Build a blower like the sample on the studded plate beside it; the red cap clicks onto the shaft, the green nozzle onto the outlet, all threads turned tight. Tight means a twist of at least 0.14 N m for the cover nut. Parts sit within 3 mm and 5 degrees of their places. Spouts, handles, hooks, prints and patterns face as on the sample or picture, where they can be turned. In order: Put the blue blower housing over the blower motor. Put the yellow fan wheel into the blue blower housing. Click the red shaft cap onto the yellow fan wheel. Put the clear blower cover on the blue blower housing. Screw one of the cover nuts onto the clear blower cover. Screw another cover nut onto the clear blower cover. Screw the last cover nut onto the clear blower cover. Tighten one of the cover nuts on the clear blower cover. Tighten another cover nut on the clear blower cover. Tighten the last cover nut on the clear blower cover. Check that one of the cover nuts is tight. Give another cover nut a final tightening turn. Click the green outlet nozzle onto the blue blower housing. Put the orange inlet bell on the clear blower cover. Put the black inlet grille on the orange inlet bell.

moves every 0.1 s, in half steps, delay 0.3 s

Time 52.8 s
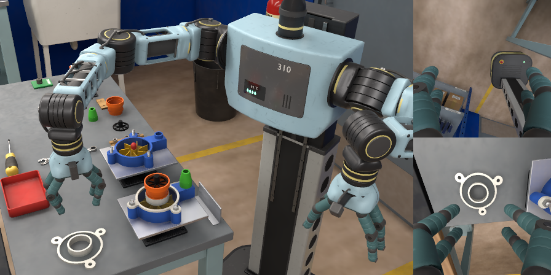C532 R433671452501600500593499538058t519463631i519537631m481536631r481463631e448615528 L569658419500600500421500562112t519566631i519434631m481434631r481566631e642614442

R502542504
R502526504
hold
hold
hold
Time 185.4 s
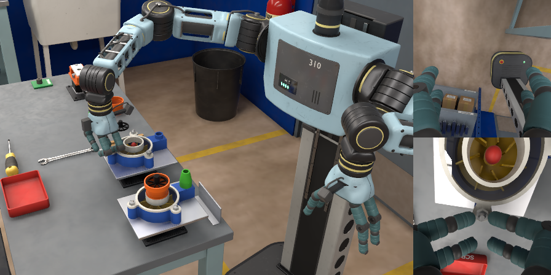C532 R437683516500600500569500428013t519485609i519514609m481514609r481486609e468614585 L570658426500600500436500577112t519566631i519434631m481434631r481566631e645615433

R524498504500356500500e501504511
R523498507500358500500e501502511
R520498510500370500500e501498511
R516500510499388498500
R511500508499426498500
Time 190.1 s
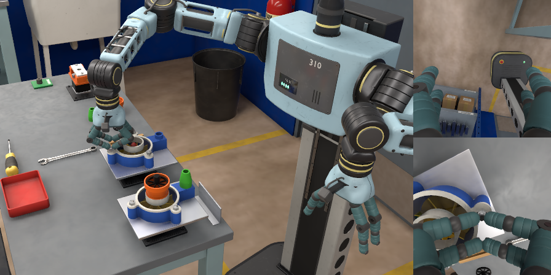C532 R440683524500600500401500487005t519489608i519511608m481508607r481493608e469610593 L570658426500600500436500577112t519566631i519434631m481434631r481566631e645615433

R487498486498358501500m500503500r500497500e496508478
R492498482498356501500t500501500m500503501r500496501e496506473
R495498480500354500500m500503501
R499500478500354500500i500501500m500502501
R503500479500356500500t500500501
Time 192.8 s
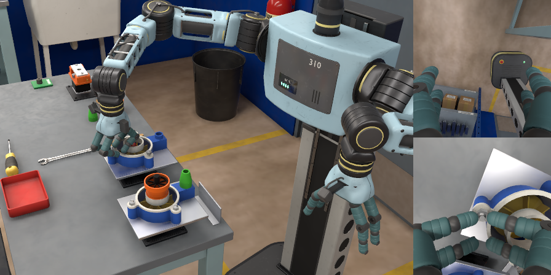C532 R444684516500600501564500577007t519489610i519512609m481511609r481489609e468614588 L570658426500600500436500577112t519566631i519434631m481434631r481566631e645615433

R486502493498604501500t500505498i500495498m500498497r500503497e500498485
R482502495500626500500e500494482
R479502499500640500500e500494482
R479502503500644500500i500495498m500497498r500503498e500496487
R479502508500646500500t500504497i500494497r500503497e501498493
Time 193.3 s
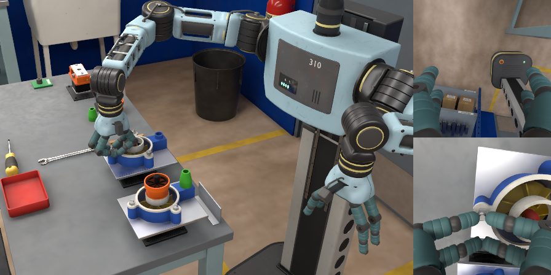C532 R443683515499600500587500550005t519490609i519511609m481507609r481493609e468614586 L570658426500600500436500577112t519566631i519434631m481434631r481566631e645615433

R481504511500648500500t500505496i500493496m500496497r500504497e500500496
R483504517500648500500e500502504
R485502520498648501500t500506496i500492496m500495497r500505497e500498509
R490502522501646502500e501496513
R494502525501646502500e500498515
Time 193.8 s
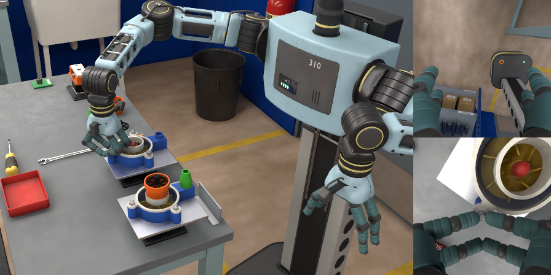C532 R438683515500600501587500451005t519490609i519511609m481506607r481494607e468613584 L570658426500600500436500577112t519566631i519434631m481434631r481566631e645615433

R500502524500646500500e501494517
R505502524500648500500e502492519
R509504524500648500500e502492519
R515504522501648502500
R517502518501646502500
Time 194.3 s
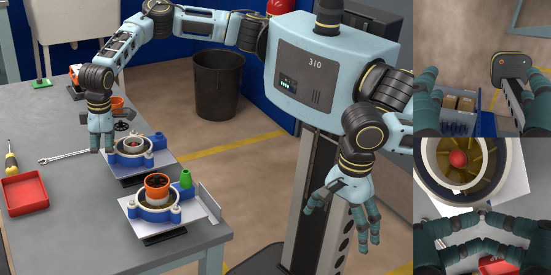C532 R436683520500600500499500400005t519490609i519511609m481506607r481494608e468612587 L570658426500600500436500577112t519566631i519434631m481434631r481566631e645614433

R520504515500644500500
R520504510502632499500e502494510
R519504507502614499500e502492504
R512502503502576499500e502490499
R507502501500540500500
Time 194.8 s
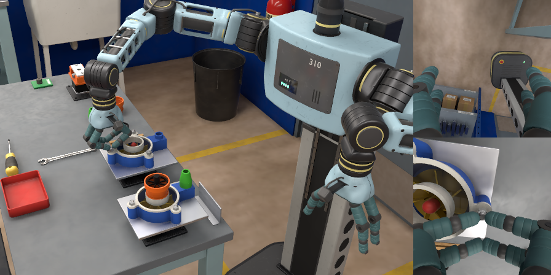C532 R438684524500600499412500452005t519490609i519511609m481506607r481494608e469611592 L570658426500600500436500577112t519566631i519434631m481434631r481566631e645614433

hold
hold
hold
hold
R498502501500492500500t500503498i500496498m500497498r500503498
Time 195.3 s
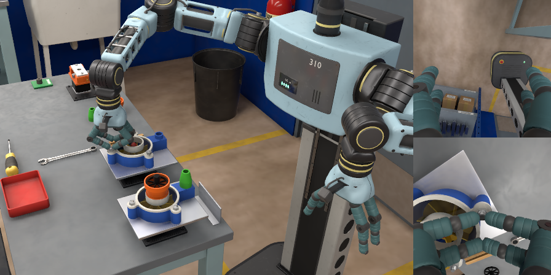C532 R441684524500600499400500503005t519490609i519511609m481506607r481494608e469610593 L570658426500600500436500577112t519566631i519434631m481434631r481566631e645614433

R496502502500478500500t500499500i500500499m500499500r500499500
R492502502500452500500t500498500i500502500m500502500r500498500
R488502499502424499500t500495500i500505500m500504500r500496500
R485502496500394500500m500504500
R483500492500374500500i500502500e497504479
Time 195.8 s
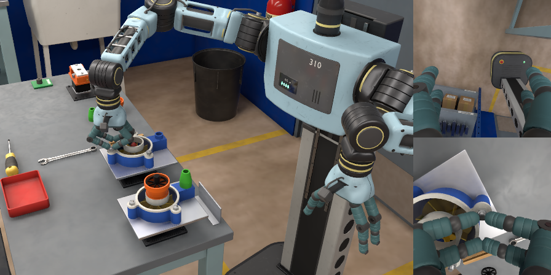C532 R440684524500600499400500496005t519489609i519511609m481506608r481493608e469610593 L570658426500600500436500577112t519566631i519434631m481434631r481566631e645614433

R484500490500362500500t500499500m500504500r500496500
R487498486500358500500t500501500m500504501r500496501
R492498482500356500500
R495500480498356501500r500498501e497506475
R499500478498356501500e499506478
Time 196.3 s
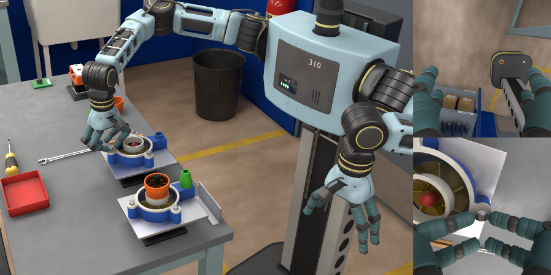C532 R437684522501600500435500424014t519485609i519515609m481512608r481489608e469611591 L569658426500600500436500577112t519566631i519434631m481434631r481566631e645615433

R505500478498354501500e498506477
R509498481500356500500e500504480
R514498482500356500500e499506483
R517498485500356500500e500506491
R519500489498356501500e499504494
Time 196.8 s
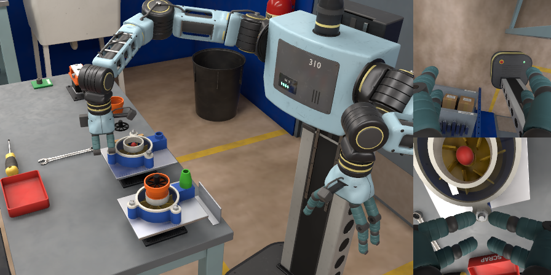C532 R436684518500600500534500406013t519486609i519515609m481514609r481486609e468613586 L570658426500600500436500577112t519566631i519434631m481434631r481566631e645615433

R522500494498356501500e499502498
R523498498500354500500e500502500
R524498504500354500500e500506509
R523498507500358500500e500502509
R520500510500370500500
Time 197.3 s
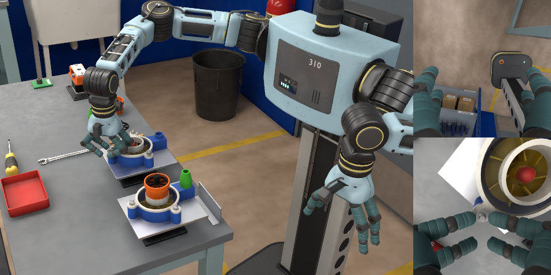C532 R440684515500600500598500483013t519486609i519515609m481514609r481486609e468614584 L570658426500600500436500577112t519566631i519434631m481434631r481566631e645615433

R517500512500388500500
R511500508500426500500
hold
R502498504
hold
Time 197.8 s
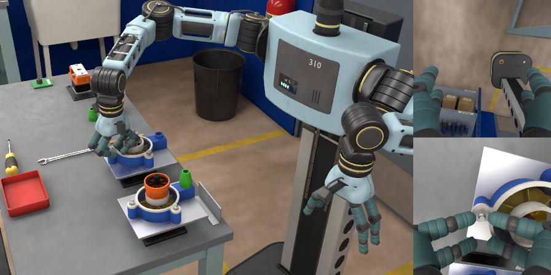C532 R444684516500600500572500570013t519486609i519515609m481514609r481486609e468614587 L570658426500600500436500577112t519566631i519434631m481434631r481566631e645615433

hold
hold
Rt500505500i500495500m500495500r500505500
hold
R500500500500504500500t500505500i500495500m500495500r500505500
R500500500500512500500t500499500i500501500m500495500r500505500
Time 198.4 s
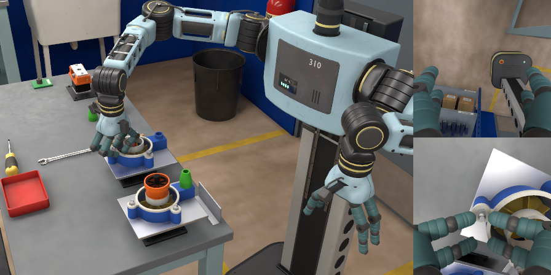C532 R444684517500600500564500577012t519486609i519514609m481514609r481486609e468615588 L570658426500600500436500577112t519566631i519434631m481434631r481566631e645615433

R496502497500538500500m500495500r500505500
R493504494500570500500t500501500i500499500m500500499r500500499
R488502493500602500500t500504498i500496498m500498497r500502497e500496482
R484502494498626501500i500495498e500492480
R479500499498638501500r500503498
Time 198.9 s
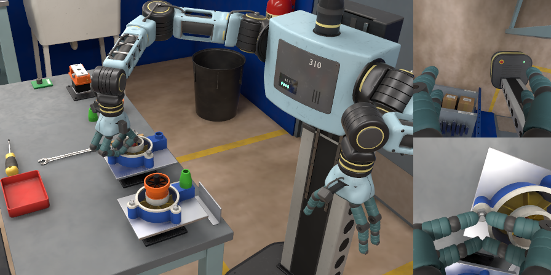C532 R443684516500600501574500568007t519488609i519512609m481507609r481493609e468615587 L570658426500600500436500577112t519566631i519434631m481434631r481566631e645615433

R478502501500642500500m500498499
R478502506500644500500t500503498i500496498m500497499r500503498
R481502511500644500500t500504498i500495497m500497498r500503498e500498496
R483502515500644500500e501494502
R484502518500644500500i500494497m500496497r500505497e501496506
